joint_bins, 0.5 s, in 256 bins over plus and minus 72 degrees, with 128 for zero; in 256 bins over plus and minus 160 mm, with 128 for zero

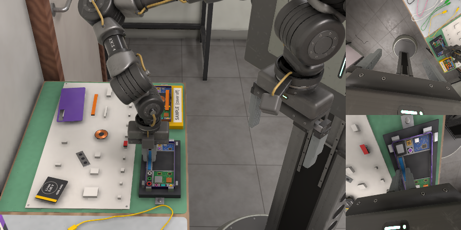R joints 66 46 -106 120 -68 -31 109, 346 -293 36, 0 0 -100, -77 64 0, 12. L joints 129 21 -93 129 -74 35 -157, 368 120 445, 0 0 -100, 0 -100 0, 110. Torso joints 865. Base. Camera 840 398 957, -48 -57 -67, -77 63 1

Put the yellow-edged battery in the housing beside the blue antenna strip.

137 129 128 118 130 140 97 155 128 128 128 128 128 128 128 255 128 128 128 128
